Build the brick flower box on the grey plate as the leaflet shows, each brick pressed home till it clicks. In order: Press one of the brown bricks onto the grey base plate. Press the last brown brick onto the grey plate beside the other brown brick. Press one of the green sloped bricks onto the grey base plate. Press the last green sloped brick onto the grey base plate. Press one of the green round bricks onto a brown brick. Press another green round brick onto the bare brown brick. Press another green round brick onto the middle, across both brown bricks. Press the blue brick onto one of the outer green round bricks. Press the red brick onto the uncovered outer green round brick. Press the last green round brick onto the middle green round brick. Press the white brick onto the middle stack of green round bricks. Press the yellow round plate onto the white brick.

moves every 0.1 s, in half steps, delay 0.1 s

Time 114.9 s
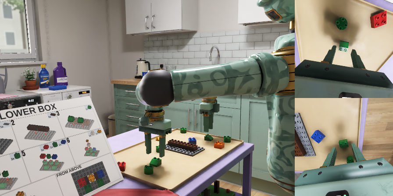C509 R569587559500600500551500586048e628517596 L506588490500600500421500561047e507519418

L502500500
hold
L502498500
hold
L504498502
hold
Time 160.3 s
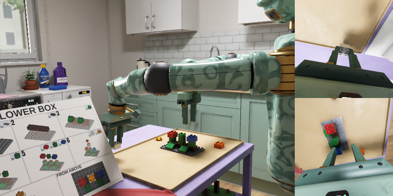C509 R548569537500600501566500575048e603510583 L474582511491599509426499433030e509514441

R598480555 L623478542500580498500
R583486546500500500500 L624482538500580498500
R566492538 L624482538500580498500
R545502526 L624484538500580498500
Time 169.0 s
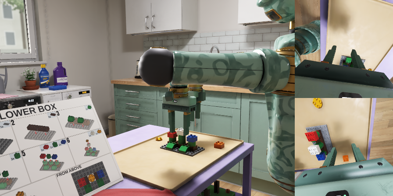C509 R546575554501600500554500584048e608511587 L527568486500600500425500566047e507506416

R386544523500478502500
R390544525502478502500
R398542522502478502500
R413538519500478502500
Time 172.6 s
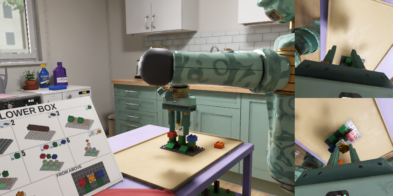C509 R534573530500600500457500590030e592506572 L527567486500600500425500566047e507506416

R503510494
R502508498
hold
hold
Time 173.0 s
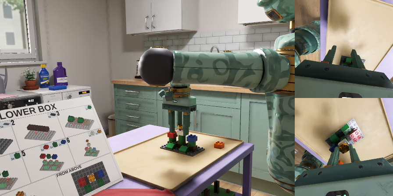C509 R535574529500600500456500590030e591508572 L527567486500600500425500566047e507506416

hold
R500500502502498498500
R498504502502496498500
R500506500502498498500
R500508500
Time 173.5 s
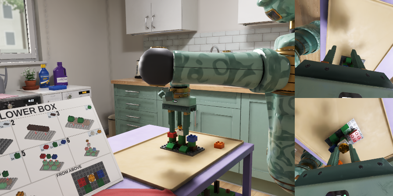C509 R534575530501600501455500589030e591508571 L527567486500600500425500566047e507506416

R502512500
R500516500
R502522500
R502522500
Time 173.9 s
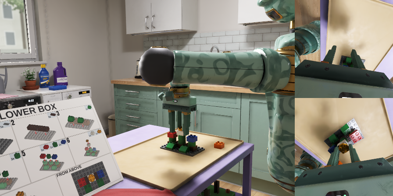C509 R534577530501600501455499589030e591509571 L528567486500600500425500566047e507506416

R502522500
R502522500
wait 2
R502512500
R502504500
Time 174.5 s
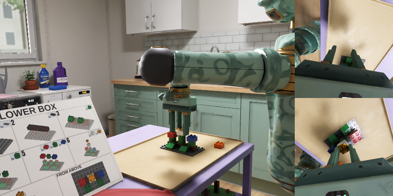C509 R534577530501600501455499589030e591510571 L528567486500600500425500566047e507506416

R502500500
R502498500500498498517
hold
R500498500500500500500
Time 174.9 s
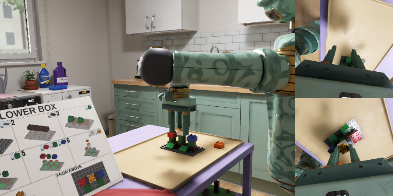C509 R534577530502600501454500589048e590509571 L527567486500600500425500566047e507506416

hold
R502496500
R508474501
R519450506
R551434523
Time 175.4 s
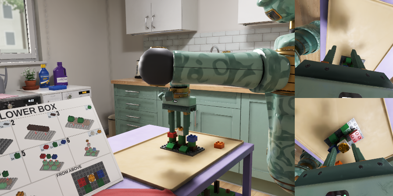C509 R535573530501600501455500589047e592506573 L527567486500600500425500566047e507506416

R584434538
R597444543
R590458539
R567472529
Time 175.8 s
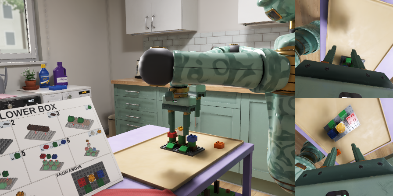C509 R551561537501600501455499589047e607499585 L527567486500600500425500566047e507506416

R544484518 L500500498
R523492508
hold
hold
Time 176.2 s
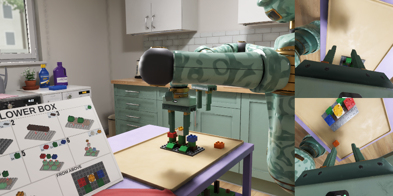C509 R559558540501600501455500589047e612497588 L527567486500600500425500566047e507506416

R502500500
hold
hold
hold
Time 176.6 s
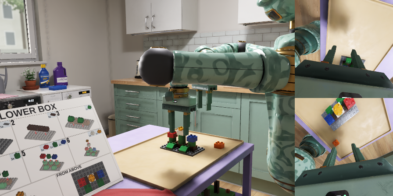C509 R559558540502600501455500589047e612497588 L527567486500600500425500566047e507506416

hold
hold
hold
hold
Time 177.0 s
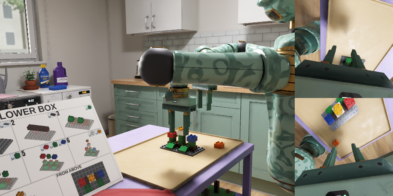C509 R559558540502600501455500589047e612497588 L527567486500600500425500566047e507506416

done
